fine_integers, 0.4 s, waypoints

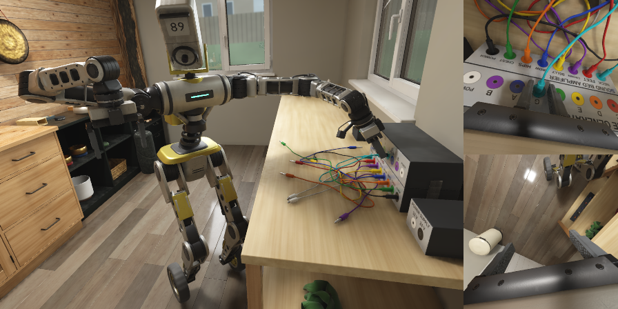R 314 -344 260, 0 0 -100, 0 100 0, 110. L 600 435 126, 36 38 -85, -72 69 0, 29. Base. Camera 1064 -433 507, -80 47 -38, 53 85 -6
31409,-34374,26002,19,31413,-5,11000,60022,43546,12593,-10234,24128,2903,2851,0,0,0

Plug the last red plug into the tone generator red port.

31450,-34376,26025,20,31414,-3,11000,59156,42786,14048,-10225,24128,2878,2851,-25,-7,-2
